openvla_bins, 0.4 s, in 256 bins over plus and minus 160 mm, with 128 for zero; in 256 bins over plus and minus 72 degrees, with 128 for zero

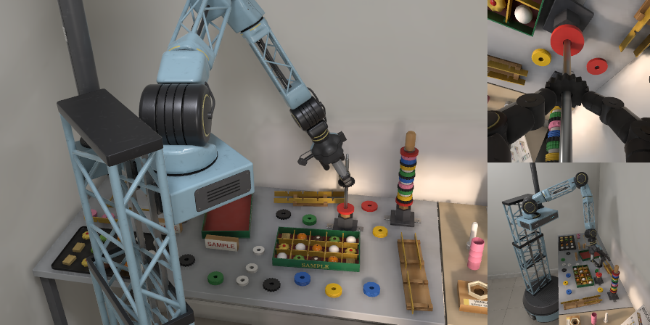R 325 42 1907, 48 69 54, -22 -51 83, 27, tips 0 -26 176, 30 94 176, 0 25 179, -30 96 176. Base. Camera 2009, -6 -86 -51

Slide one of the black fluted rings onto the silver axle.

131 172 155 128 128 128 21 128 128 128 128 128 128 128 128 128 128 128 128 128 128 128
